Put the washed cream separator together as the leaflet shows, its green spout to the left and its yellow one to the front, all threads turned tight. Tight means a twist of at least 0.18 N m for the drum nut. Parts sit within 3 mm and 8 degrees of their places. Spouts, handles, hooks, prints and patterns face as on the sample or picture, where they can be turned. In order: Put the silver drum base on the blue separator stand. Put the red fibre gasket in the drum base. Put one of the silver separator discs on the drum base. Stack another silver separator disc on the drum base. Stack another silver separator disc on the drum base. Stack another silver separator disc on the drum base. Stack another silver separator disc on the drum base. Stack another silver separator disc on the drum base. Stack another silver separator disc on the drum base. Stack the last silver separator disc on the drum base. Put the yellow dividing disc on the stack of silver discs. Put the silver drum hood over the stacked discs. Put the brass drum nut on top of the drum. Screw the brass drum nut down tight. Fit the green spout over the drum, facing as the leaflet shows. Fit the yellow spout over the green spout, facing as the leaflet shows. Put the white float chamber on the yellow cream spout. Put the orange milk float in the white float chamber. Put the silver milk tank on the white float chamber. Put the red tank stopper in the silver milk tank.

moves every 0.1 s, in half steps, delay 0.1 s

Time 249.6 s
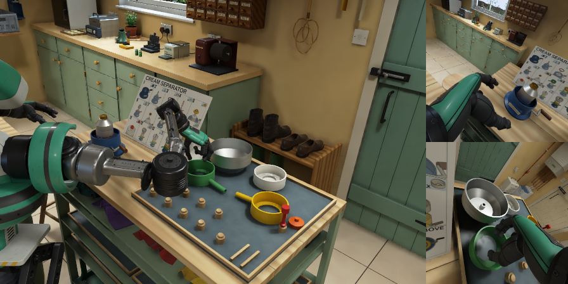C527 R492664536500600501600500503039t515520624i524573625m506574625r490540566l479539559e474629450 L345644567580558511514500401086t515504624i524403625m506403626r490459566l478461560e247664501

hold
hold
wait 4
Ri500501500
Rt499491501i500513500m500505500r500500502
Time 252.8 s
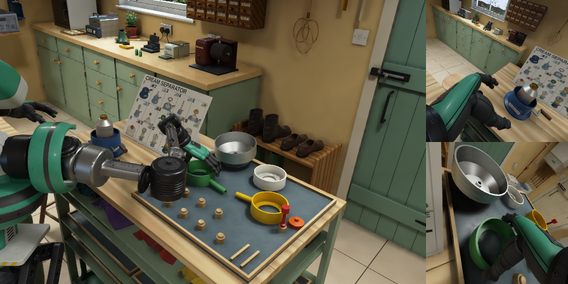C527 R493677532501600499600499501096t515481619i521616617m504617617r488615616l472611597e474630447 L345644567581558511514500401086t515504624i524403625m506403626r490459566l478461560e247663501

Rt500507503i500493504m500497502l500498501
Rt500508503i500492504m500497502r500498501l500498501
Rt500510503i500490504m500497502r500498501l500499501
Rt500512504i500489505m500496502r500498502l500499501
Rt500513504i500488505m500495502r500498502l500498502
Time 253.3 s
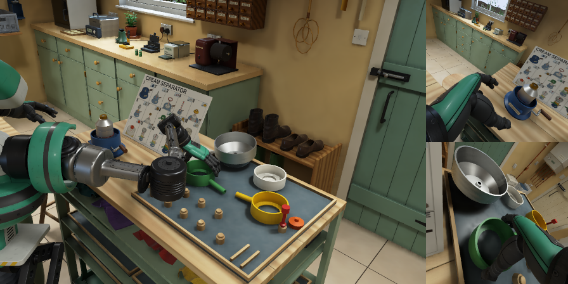C527 R493676532501600500600499501096t515483620i521615618m504614620r488612619l472609599e474630447 L345644567581558511514500401086t515504624i524403625m506403626r490459566l478461560e247663501

Rt500515504i499487505m500495502
Rt500517504i499486506m500494502r500498501l500498502
hold
R500498500
R500480500500498502500i499484505r500496501
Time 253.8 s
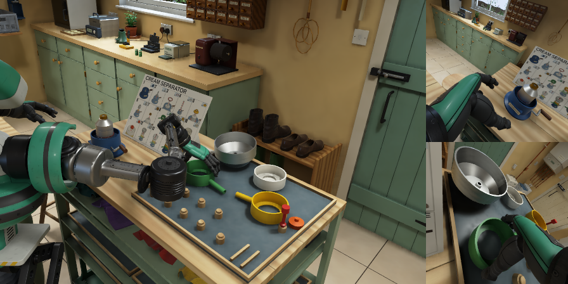C527 R493676532501600500600499501096t515484620i521616618m504613621r488610620l472606601e474630447 L345644567581558511514500401086t515504624i524403625m506403626r490459566l478461560e247663501

R494456502500490502500
R474432505500476502500
R450422510500460500500t499515503i499487505m501494501r500496501
R428426514500448500500e498508496
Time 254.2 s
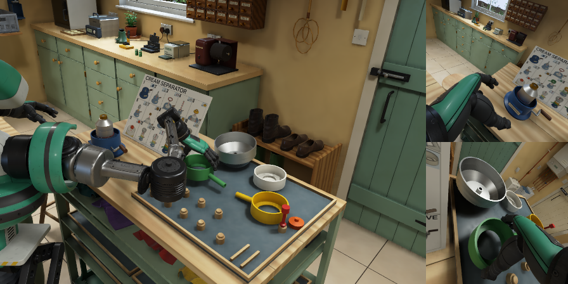C527 R491668533500600500600500510096t516484620i521614619m504613621r487609621l472606601e474630446 L345644567580558511514500401086t515504624i524403625m506403626r490459566l478461560e247663501

R413440517498440500500e500510500
R409454519498436500500t497514502r501496501
R409464519500436502500
R411472517500436502500
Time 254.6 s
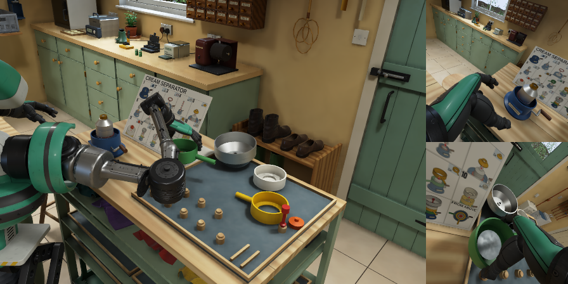C527 R471654537501600499583500555096t516485620i521616618m504613621r487609620l472606601e474631446 L345644567581558511514500401086t515504624i524403625m506403626r490459566l478461560e247663501

R413474517500434502500
R417476521500434502500t496512502m501493501r501495502e504504514
R421476524500434502500e503502522
R423478526500434502500e505496528
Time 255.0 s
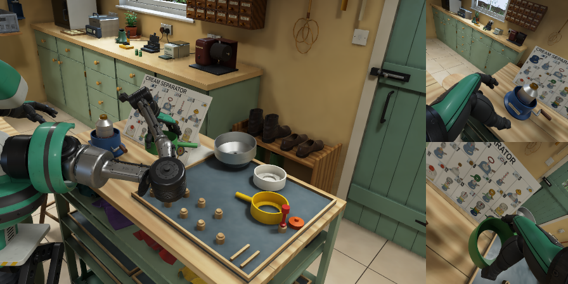C527 R453649542501600499548500588096t515485620i521616618m504613621r487609621l472606601e474631449 L345645567580558511514500401086t515504624i524403625m506403626r490459566l478461560e247664502

R425476528500434502500e505490534
R427478530498434502500
R429478534500434502500
R431478538500434502500
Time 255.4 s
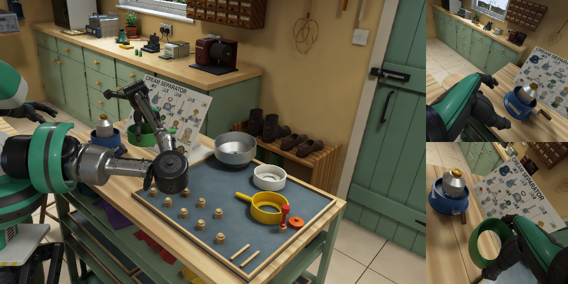C527 R437644548501600499500501600096t515485620i521616619m504613621r488609621l472606601e475628458 L345644567580558511514500401086t515504624i524403625m506403626r490459566l478461560e247663501

R431476540500434502500i499487505m501493502
R433474544500434502500
R432474548500436502500
R434474554500436502500
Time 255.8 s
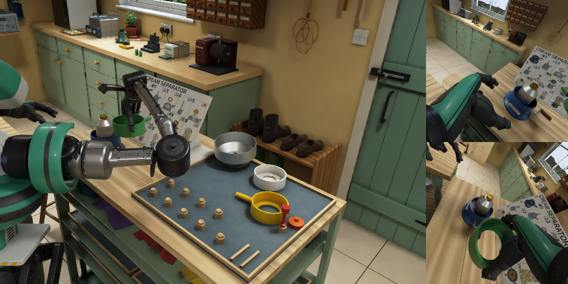C527 R423638557501600499453502588096t515485620i521616619m504613622r488609621l472606601e474621473 L345644567580558511514500401086t515504624i524403625m506403626r490459566l478461560e247663501

R434474560500434502500t498512502i498488504m501492501r501494502
R432472568500434502500e457460601
R430476572500436502500
R428484576502440500500
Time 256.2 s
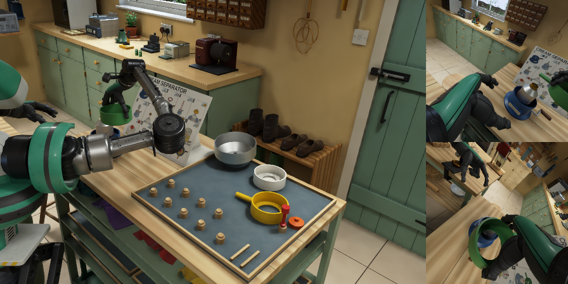C527 R408633571501600499417501555096t515485620i520615618m504613622r488609621l472606601e465613496 L345644567580558511514500401086t515504624i524403625m506403626r490459566l478461560e247664502

R430506572502448500500
R446536552502460502500
R469556529502472502500
R490552512
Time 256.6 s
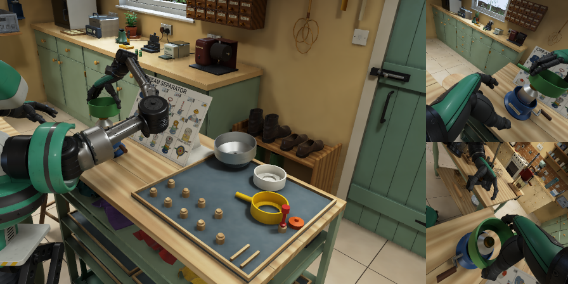C527 R395637584501600499403501523096t515485620i520615618m504613622r488609621l472606601e454613512 L345644567581558511514500401086t515504624i524403625m506403626r490459566l478461560e247664502

R500536502
R502516498500500500500
hold
hold
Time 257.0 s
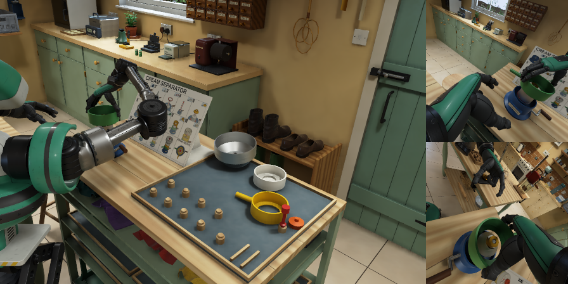C527 R395644585501600500402501519096t515485620i520615618m504613622r488609621l472606601e454615512 L345644567580558511514500401086t515504624i524403625m506403626r490459566l478461560e247664502

hold
hold
Ri499490504m500492502
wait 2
R500518500504496502500
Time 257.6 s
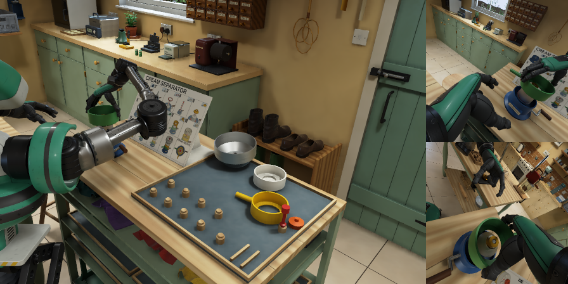C527 R394643585501600499402501519096t515485620i520616618m504613622r488609621l472606601e454615512 L345644567580558511514500401086t515504624i524403625m506403626r490459566l478461560e247664502

R498538500508492504500e510514492
R500550500e512516488
R500550498502498502500e508514494
R500540498
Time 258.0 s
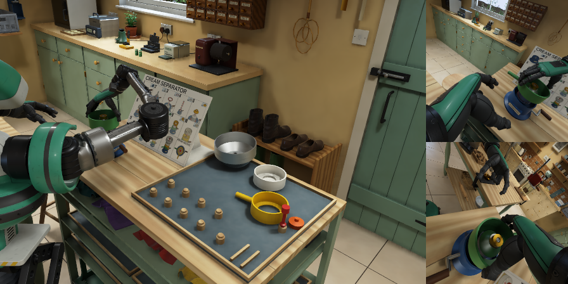C527 R394652585499600503401498516096t515485620i520616618m504613622r487609621l472606601e456619510 L345644567580558511514500401086t515504624i524403625m506403626r490459566l478461560e247664502

R500528500
R500520500
R500516500t498509502i499493503m501493501r501496501
Rt499503501i500498501m500498501r500499500
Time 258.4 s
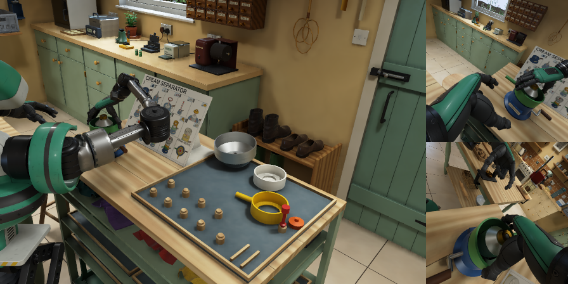C527 R394658585498600503401498516096t515485620i520616618m504613622r487609621l472606601e457621510 L345644567580558511514500401086t515504624i524403625m506403626r490459566l478461560e247664502

Rt500499500i500501500m500501500r500501500
R500500498t500499499i500501499m500501499r500501499l500501499
Rt500498499i500501499m500502498r500502499l500503498
Rt499498499i500501499m500502498r500502498
Rt499495497i500505496m500506495r500507496l500507495
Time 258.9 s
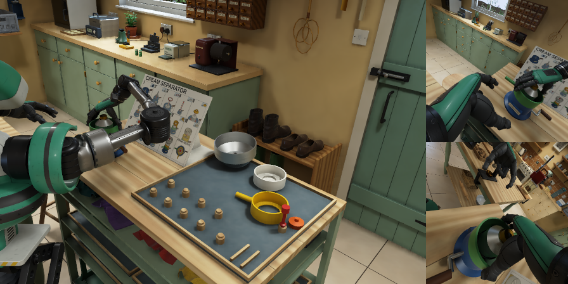C527 R394659585498600503401498516096t516482619i521619617m504615620r487611620l472608600e457621510 L345644567580558511514500401086t515504624i524403625m506403626r490459566l478461560e247664502

Rt499490494i500507494m500508494r501510493l500509492
Rt499491495i500504496
Rt500494496i501500500r500507494
Rl499504496
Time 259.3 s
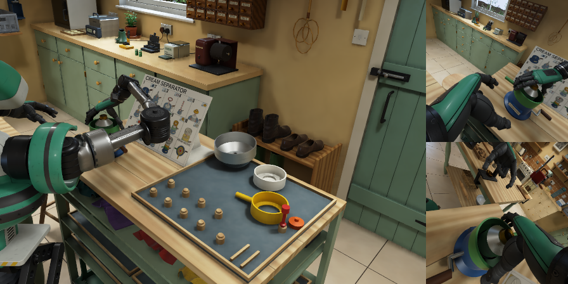C527 R394659585498600503401498516096t514472614i521624612m504623614r488621613l472615594e457621510 L345644567580558511514500401086t515504624i524403625m506403626r490459566l478461560e247664502

Rt501499499i500499501
Rl499504496
hold
hold
R500474500
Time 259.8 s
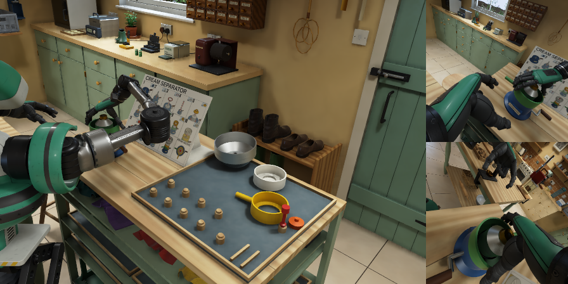C527 R394659585498600503401498516096t515471613i521623613m504624614r487624610l472618591e457621510 L345644567580558511514500401086t515504624i524403625m506403626r490459566l478461560e247664502

R502446498
R520426487500508500500
R545424469500516500500
R569444454498520500500e544486439
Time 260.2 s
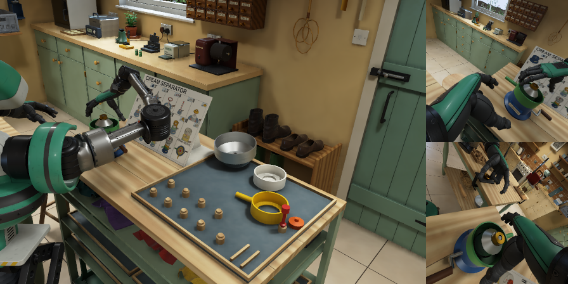C527 R399645582498600503402498521096t515471613i521623613m504624614r487624610l471618591e459617506 L345644567581558511514500401086t515504624i524403625m506403626r490459566l478461560e247664502

R586472445498522500500
R594494441498524502500
R594506441498526502500
R594510441498530500500
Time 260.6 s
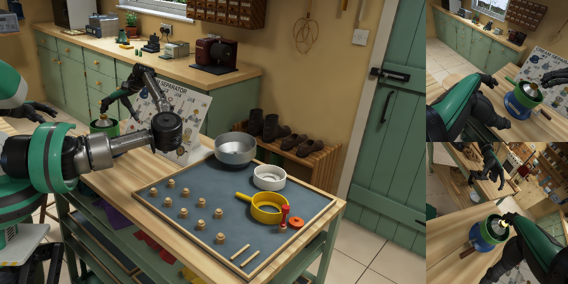C527 R416642571498600503407497536096t515471613i521623613m504624614r487624610l471619591e468618493 L345644567580558511514500401086t515504624i524403625m506403626r490459566l478461560e247663501

R592512441498532500500
R592514439498532500500
R592514441498532500500
R592514441498534500500
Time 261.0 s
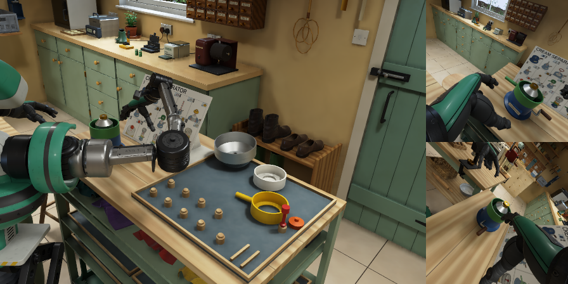C527 R436645558498600503418497557096t515471613i521623613m504624614r487624610l471619591e475623472 L345644567581558511514500401086t515504624i524403625m506403626r490459566l478461560e247663501

R592514441498536500500e503528414
R592514441498536500500
R592514443498536500500
R594514443498538498500
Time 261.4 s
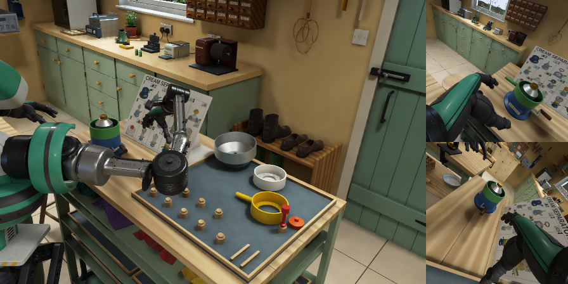C527 R456648545498600502436497577096t515471613i521623613m504624614r487624610l471619591e475629452 L345644567581558511514500401086t515504624i524403625m506403626r490459566l478461560e247664501

R594514441498538498500
R592514441498538500500e480520439
R592514441498538500500
R594516443498538500500
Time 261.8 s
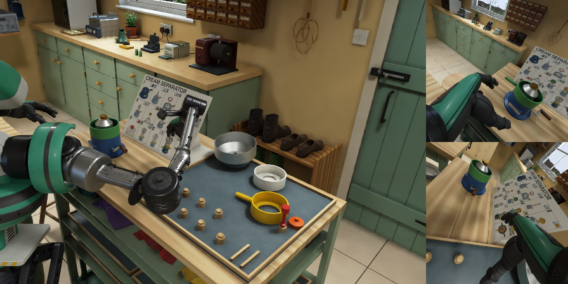C527 R478652530499600501464498593096t515471613i521623613m504624614r487624610l471619591e469634434 L345644567581558511514500401086t515504624i524403625m506403626r490459566l478461560e247664502

R594514443500538498500
R592514441500538498500
R592514441498536500500e483506469
R594514441498534500500e489508482
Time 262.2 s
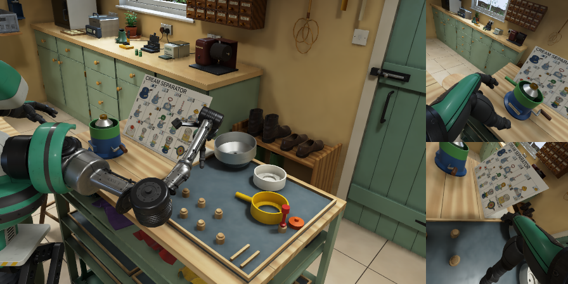C527 R498655517499600501492499600096t515471613i521623613m504624614r487624610l471619591e465635425 L345644567581558511514500401086t515504624i524403625m506403626r490459566l478461560e247664501

R594514443498534498500
R594514443500534498500
R594514443500532498500
R594514441498530498500
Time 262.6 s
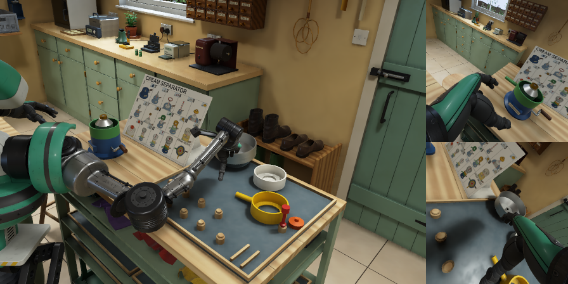C527 R519659504499600501517499599096t515471613i521623613m504624614r487624610l471619591e463635422 L345644567581558511514500401086t515504624i524403625m506403626r490459566l478461560e247664501

R594514441498528498500
R592514443500526500500
R592514443500524500500
R588512447498520498500
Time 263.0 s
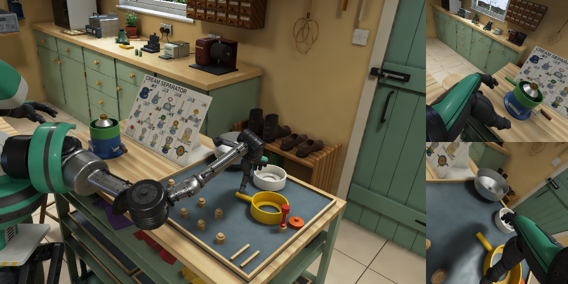C527 R536661493499600501534500594096t515471613i521623613m504624614r487624610l471619591e464634423 L345644567581558511514500401086t515504624i524403625m506403626r490459566l478461560e247663501

R578510452498516498500
R557508466500512498500
R537506479500508498500
R518502491
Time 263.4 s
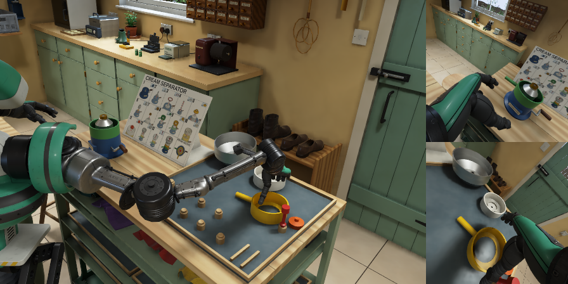C527 R551664483499600501545500589096t515471613i521623613m504624614r487624610l471619591e468632429 L345644567580558511514500401086t515504624i524403625m506403626r490459566l478461560e247664501

hold
hold
hold
hold
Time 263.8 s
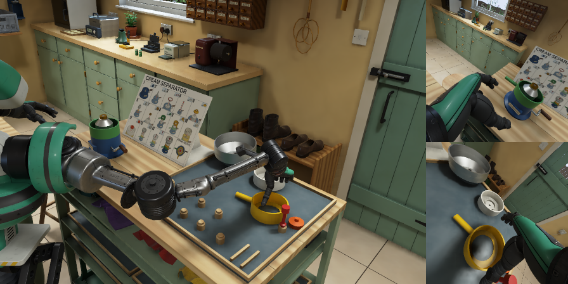C527 R552664482500600500545500589096t515471613i521623613m504624614r487624610l471619591e468631430 L345644567580558511514500401086t515504624i524403625m506403626r490459566l478461560e247663501

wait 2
R500518502500500498500
R502540502
R504550500
R502550500
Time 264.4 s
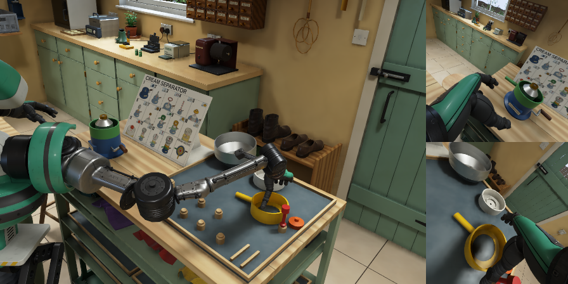C527 R552668483501600500545500589096t515471613i521623613m504624614r487624610l471619591e468633429 L345644567581558511514500401086t515504624i524403625m506403626r490459566l478461560e247663501

R500540500
R500526498
R500512498
hold
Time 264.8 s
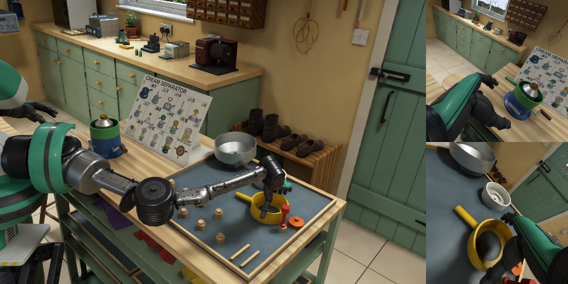C527 R552677483500600500545500589096t515471613i521623613m504624614r487624610l471619591e467636429 L345644567580558511514500401086t515504624i524403625m506403626r490459566l478461560e247663501

hold
Rt500501501i500497502m500497502r500498502l500497503
Rt500506504i500492506m500492506r500492506l501492507
Rt500511506i500488508m500488508r500488508l500495505
Rt500510506i500494504m500495504r500495504l500495504
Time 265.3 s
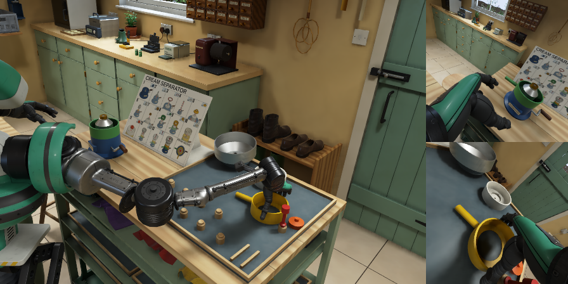C527 R552677482500600500545500589096t515474615i521618617m504618618r487619614l472614596e467636429 L345644567580558511514500401086t515504624i524403625m506403626r490459566l478461560e247663501

Rt500503503i500499500m500495503r500495503l500496503
Rt500500499i500494502m500500499r500495503l500495503
hold
Rt501503500i500492504m500498501r500495503l500498502
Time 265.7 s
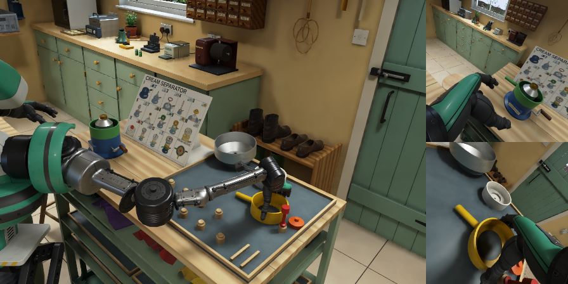C527 R552677482500600500545500589096t515476616i521614619m504613621r488610620l472605602e467636429 L345644567580558511514500401086t515504624i524403625m506403626r490459566l478461560e247663501

Rt500506503m500497502
Rt500506503
Rt500506503i500493504m500497501r500498500
Rt500507502i500490504m500497501r500498500l500499501
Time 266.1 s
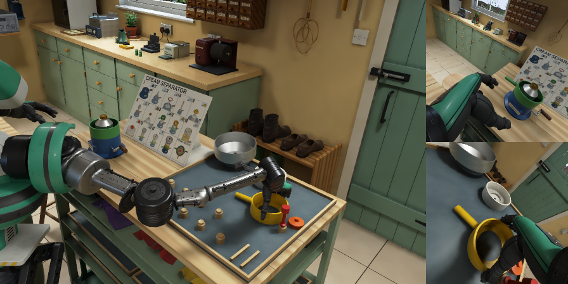C527 R552677482501600501545499589096t515480618i521615619m504610623r488607621l472604602e467636429 L345644567581558511514500401086t515504624i524403625m506403626r490459566l478461560e247663501

R500502500498500500500t500507502i500488505m500496501
R500500500t500507502i499486505
R500484500t500508503m500496501
R496462504498498500500
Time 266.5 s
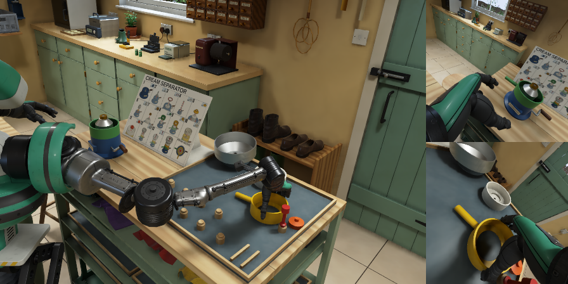C527 R552676482501600500545500589096t516482619i521614620m504610623r488606621l472603603e467636429 L345644567580558511514500401086t515504624i524403625m506403626r490459566l478461560e247664501

R480440513500494500500t498509503i500486505m500494501e500488496
R461426523500490500500e494492490
R439432536500488500500t498510502m501493501r500499500e491490480
R422446548500486500500t498506501i499488504m501494501e491492478
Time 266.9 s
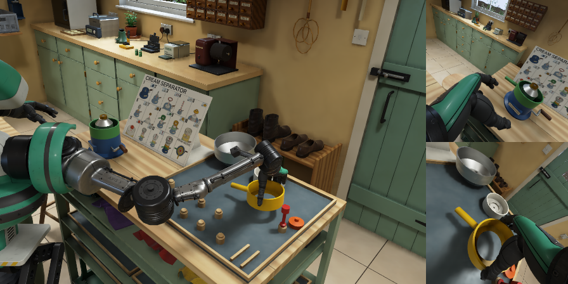C527 R545662487501600500539500592096t516482620i522614620m504611623r488606621l472603603e466633426 L345644567580558511514500401086t515504624i524403625m506403626r490459566l478461560e247664502

R414460553500484500500t498503500i499489504m501495501
R410470555500482502500t498501499m500494501r500497501
R408478557500480502500t498505501i499487504r500498501
R408480557500478502500t499512503i499486505m500493501
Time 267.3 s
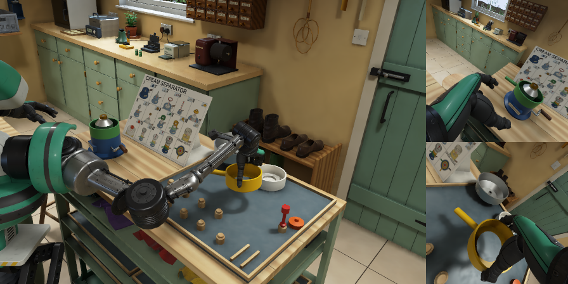C527 R526655499501600500527500596096t515481618i521612621m504609623r488604622l472603603e464633422 L345644567580558511514500401086t515504624i524403625m506403626r490459566l478461560e247664502

R408482557500478502500t499515505i499486505r500498500
R408484557500478502500r500497501
R408484557500478502500t499512503i499484505e506506510
R408482557500476502500t499509502i499487505r500497501
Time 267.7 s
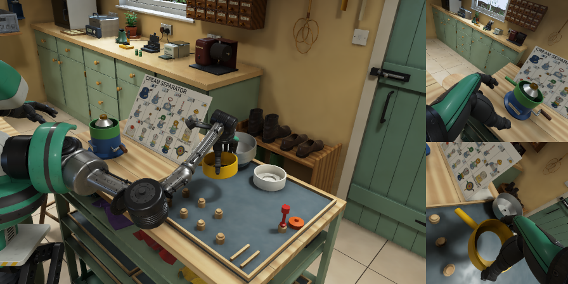C527 R509652510501600499513501599096t515482620i521614620m504610623r487605622l472603603e464632422 L345644567580558511514500401086t515504624i524403625m506403626r490459566l478461560e247664502

R408482557500474500500t498505500i499488504m501494501
R408482557500474500500t498502500i499489504m501495502r501498500
R410482555500476502500t498501500i499490504
R410482555500476502500t498506502i499488504m500494501r501498500
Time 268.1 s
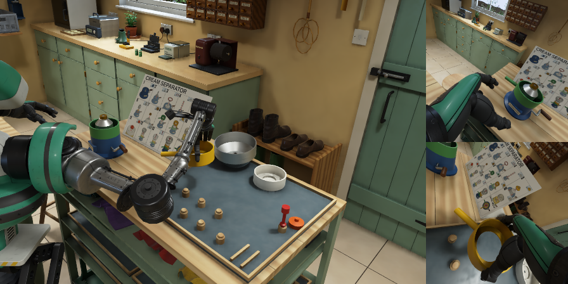C527 R487648525501600499492501600096t515481619i521613620m504610624r488604622l472603603e467631428 L345644567580558511514500401086t515504624i524403625m506403626r490459566l478461560e247664502

R410484555500474502500t498510503i499487505e521496545
R408484557502474502500t498509503i499488504r500499500e521496549
R410482557502474500500t498507502i499490504m501495501e520492555
R410482555500474500500t498504501i499490504m501495501r500498501e520486563
